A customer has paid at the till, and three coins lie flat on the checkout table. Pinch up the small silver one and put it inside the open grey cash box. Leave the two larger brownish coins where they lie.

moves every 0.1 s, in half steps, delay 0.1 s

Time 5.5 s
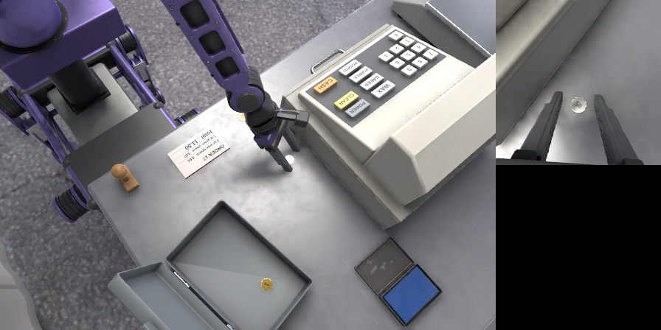C569 R529689327546587481462500408043e456560358

hold
R500500500500500500460
R500500500500500500460
R500500498500500500460
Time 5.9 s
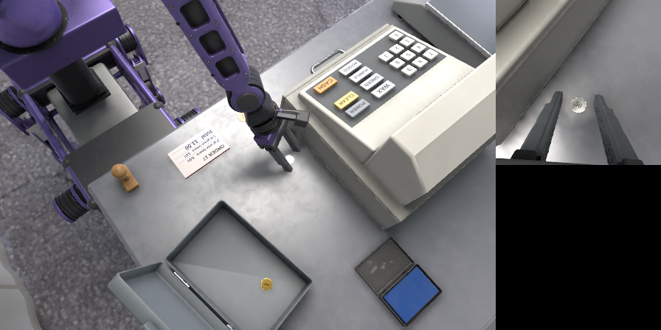C569 R529689327546587481462500408042e456560359

R500500498500500500472
hold
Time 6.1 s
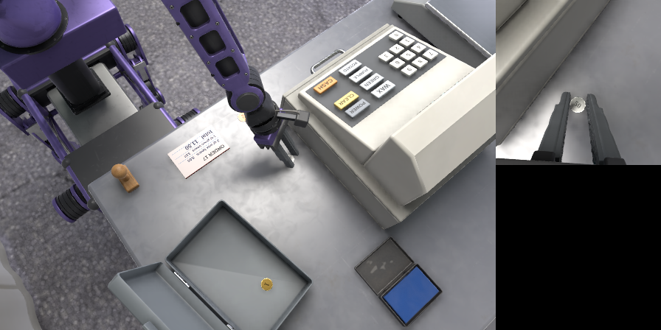C569 R529689327546587481462500408021e456560358

hold
R500496500
R500486500
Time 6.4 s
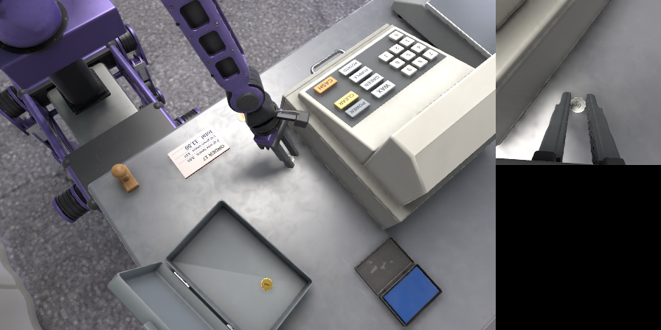C569 R529689327546587481462500408021e456560358

R498470500
R500454500
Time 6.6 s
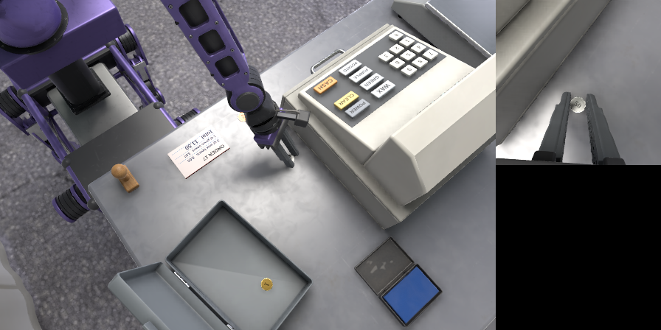C569 R529687327546587481462500408021e455559358

R502456501
R500478500
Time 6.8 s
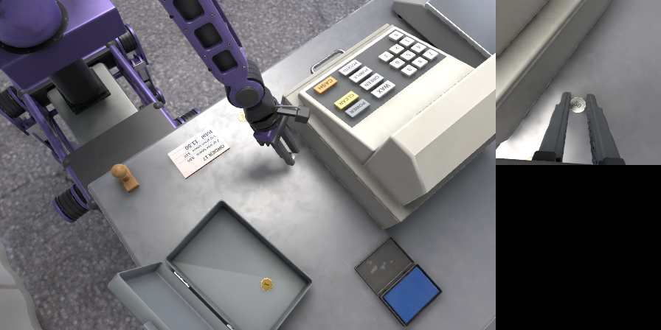C569 R529683327546587481462500408021e452556358

hold
hold
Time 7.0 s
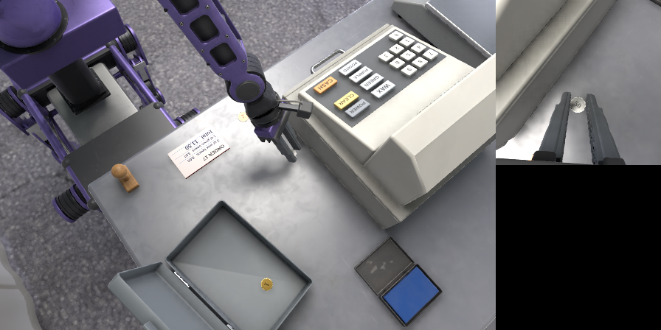C569 R529680327546587481462500408021e451554357

hold
R490486484500504500500
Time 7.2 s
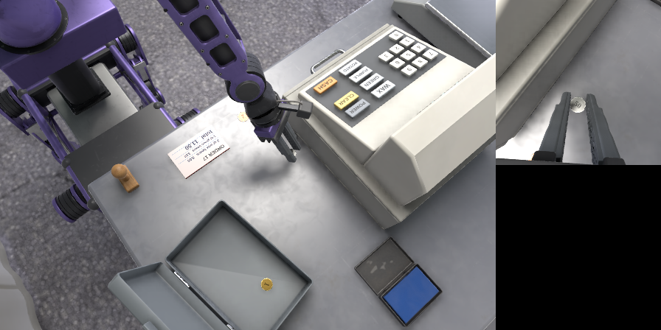C569 R529680327546587481462500408021e451554357

R479470466500508500500
R466456447500512500500
